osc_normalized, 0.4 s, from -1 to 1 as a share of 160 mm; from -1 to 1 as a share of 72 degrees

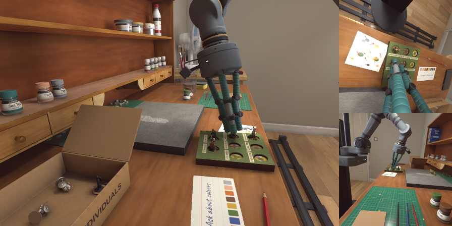R 475 -23 49, -27 20 -94, -84 44 33, 17. Base. Camera 489 464 245, 28 -90 -32, -96 -29 -2

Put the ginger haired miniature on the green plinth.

[0.020, -0.008, 0.059, 0.000, 0.000, 0.000, 0.73, 0.000, 0.000, 0.000]
